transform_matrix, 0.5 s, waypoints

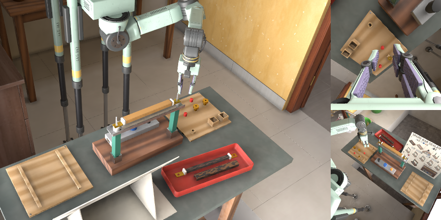R 609 130 195, 1 1 -100, -69 -72 -1, 30. Base. Camera 1525 -690 1166, -58 46 -67, 55 83 10
matrix: 0.725 -0.689 0.006 0.609 -0.689 -0.725 0.009 0.130 -0.002 -0.011 -1.000 0.195; gripper: 0.030
base: 0.000 0.000 0.000

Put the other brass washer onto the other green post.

matrix: 0.978 -0.210 0.006 0.547 -0.210 -0.978 0.006 0.170 0.004 -0.007 -1.000 0.097
